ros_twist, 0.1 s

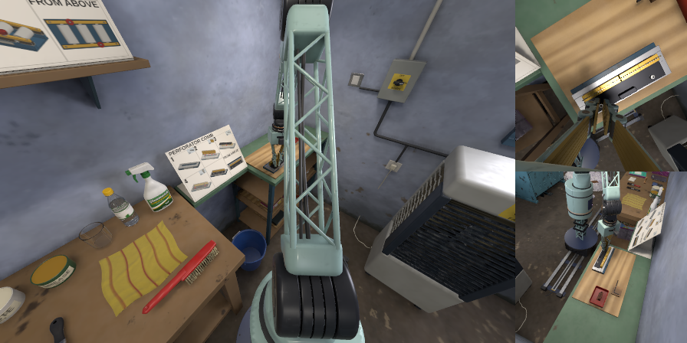R 530 -599 915, 0 0 -100, -61 -80 0, 8. Base. Camera 36 147 1600, 50 -57 -65, -75 -66 0

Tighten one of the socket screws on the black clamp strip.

twist: {linear: {x: 0.000, y: 0.000, z: 0.000}, angular: {x: 0.00, y: -0.01, z: 0.03}}
gripper: {position: 0.019}
cmd_vel: {linear: {x: 0.000, y: 0.000}, angular: {z: 0.00}}
